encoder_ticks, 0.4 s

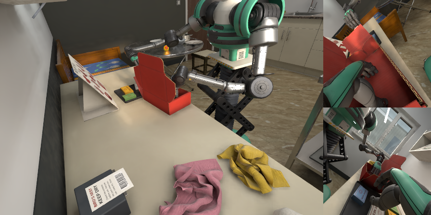R joints 53 34 -34 44 116 -108 -102, 484 -234 903, -17 54 -82, -23 79 57, 26, tips 15 26 125, 21 67 125, 4 67 125, -12 68 122, -27 70 109. L joints 13 27 -23 110 52 -75 -39, 409 89 817, 2 -1 -100, -36 93 -1, 73, tips 15 -3 124, 21 -90 125, 4 -91 126, -13 -91 121, -27 -91 108. Torso joints 288. Base. Camera 644 862 1298, -19 -82 -54, -96 28 -8
2648,2437,1661,2553,3363,818,883,26,15,26,125,21,67,125,4,67,125,-12,68,122,-27,70,109,2191,2355,1786,3305,2639,1195,1606,73,15,-3,124,21,-90,125,4,-91,126,-13,-91,121,-27,-91,108,288,0,0,2048

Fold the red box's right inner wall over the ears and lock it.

2653,2433,1658,2544,3359,817,879,26,15,27,124,21,68,125,4,67,125,-12,68,122,-27,70,109,2190,2352,1782,3290,2637,1200,1599,72,16,-7,125,21,-90,125,3,-98,126,-13,-91,121,-27,-94,108,287,0,0,2048
